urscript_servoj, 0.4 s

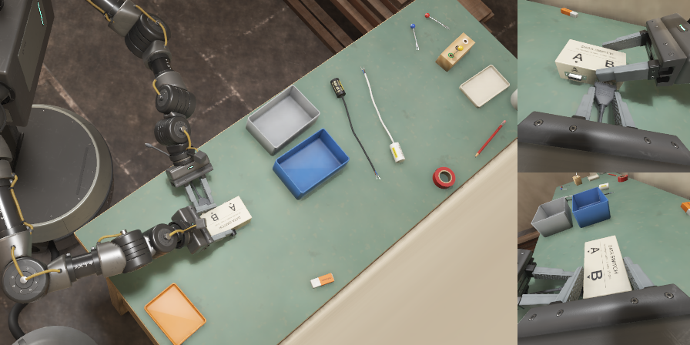R joints 59 64 -60 99 -32 -2 -103, 654 -347 45, 71 52 -48, 59 -81 0, 70. L joints 65 -16 -68 63 -32 -36 -112, 608 -295 23, 50 -68 -53, -81 -59 0, 31. Torso joints 628. Camera 553 -920 1680, 11 40 -91, 98 8 15
servoj([1.0257, 1.1220, -1.0553, 1.7243, -0.5612, -0.0329, -1.8016]) # right
rq_move(93) # right
servoj([1.1294, -0.2711, -1.1888, 1.0993, -0.5512, -0.6316, -1.9559]) # left
rq_move(182) # left
set_torso([0.628])

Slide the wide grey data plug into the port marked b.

servoj([1.0265, 1.1218, -1.0558, 1.7227, -0.5617, -0.0366, -1.8046]) # right
rq_move(116) # right
servoj([1.1330, -0.2738, -1.1889, 1.0873, -0.5536, -0.6167, -1.9612]) # left
rq_move(131) # left
